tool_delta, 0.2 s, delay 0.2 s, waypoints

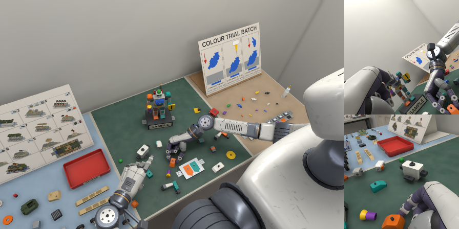R 52 943 482, -18 72 -67, -97 0 26, 11, tips 16 27 124, 16 61 126, 7 45 63, -10 43 55, -22 42 50. L -52 811 363, 29 71 64, -30 71 -64, 72, tips 15 12 123, 15 -106 124, 6 -44 74, -10 -40 66, -21 -39 60. Base. Camera 960, 4 79 61, 100 -5 0

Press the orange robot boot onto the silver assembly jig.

R495500503500488500489t501512497i502488496m500500500r500500500l501499501 L500500500t500500500i500500500m500500501r500501501l500500501 B500500501
